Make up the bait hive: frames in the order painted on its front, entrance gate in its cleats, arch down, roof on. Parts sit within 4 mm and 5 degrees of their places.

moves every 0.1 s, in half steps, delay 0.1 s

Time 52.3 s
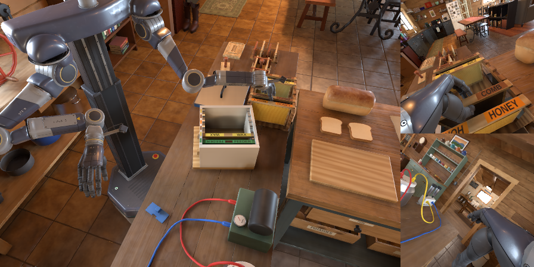C549 R413692360507582443511443419096t515488623i521606624m504606625r487607622l472604602e337650377 L594725508534594493472503404018t515470625i524437626m506438625r490460566l479461559e490672476

Lt500493498i499502499m500502499r500500499l500499499
Lt501487496i499504498m500504497r500500497l500500498
Lt501484495i499507498m500507497l501500497
Li499507498r500500497l501500497
L500488502i499508498m499508497r500500497
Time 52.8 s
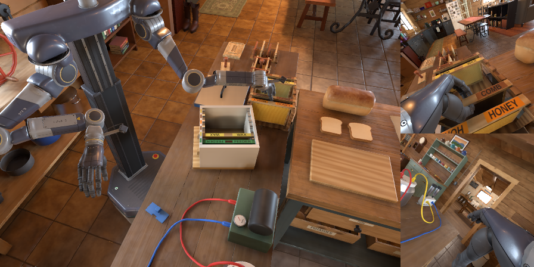C549 R413692360507582443511443419096t515488623i521606624m504606625r487607622l472604602e337650377 L594725508534594493472503404015t516468624i524438625m507438625r490460563l479461557e490672476

L500470502r500500497l500500498
L498442502r500500497l500500498
L498416500t501485495l500500498e504466474
L498394500r500499497l500499498e509454471
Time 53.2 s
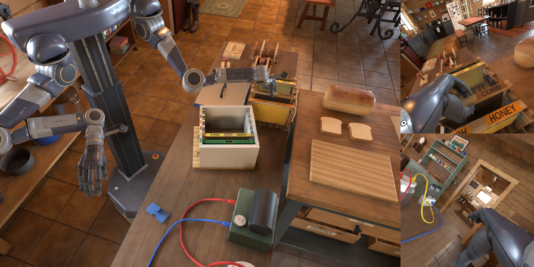C549 R413692360507582443511443419096t515488623i521606624m504606625r487607622l472604602e337650377 L594716508534594493472503404015t515468624i524438625m506438625r490460560l479461554e490670474

L498380502e512450475
L494376499e512448477
L488376495500498500500r499499498l500499499e510444475
L468396475500496500500
